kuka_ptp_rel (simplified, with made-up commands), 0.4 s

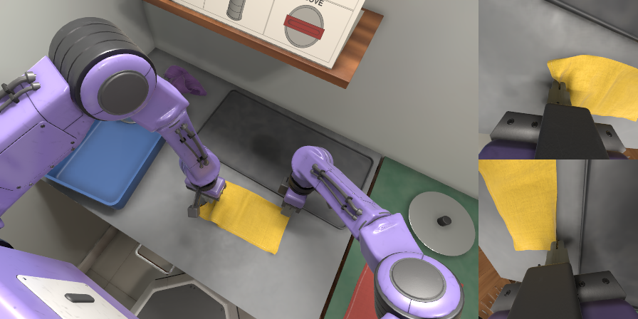R joints 81 11 58 61 -46 -82 -31, 503 -93 26, -27 -4 -96, 95 14 -27, 2. L joints 113 -14 10 103 -2 -9 33, 416 114 16, 1 -6 -100, 17 -98 6, 2. Torso joints 832. Base. Camera 219 -79 798, 40 22 -89, 55 -84 4

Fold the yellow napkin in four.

R: PTP_REL {A1 0.07, A2 0.12, A3 -0.03, A4 0.23, A5 -0.08, A6 0.10, A7 0.06}
R: GRIP(0.0)
L: PTP_REL {A1 4.38, A2 -1.87, A3 1.02, A4 1.78, A5 1.70, A6 -3.55, A7 1.99}
L: GRIP(1.7)
